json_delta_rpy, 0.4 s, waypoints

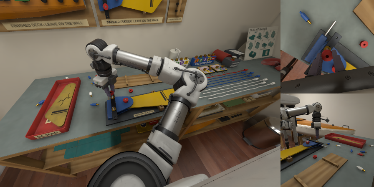R 650 24 112, 0 0 -100, 76 -65 0, 27. Base. Camera 248 -23 474, 68 -20 -71, -29 -96 0

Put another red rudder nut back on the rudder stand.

{"arm": {"position": {"x": 0.0, "y": 0.0, "z": -24.0}, "rotation": {"roll": 0.1, "pitch": 0.0, "yaw": -0.5}, "grip": 0.00}, "base": {"forward": -0.2, "left": 0.4, "turn_left": 0.0}}
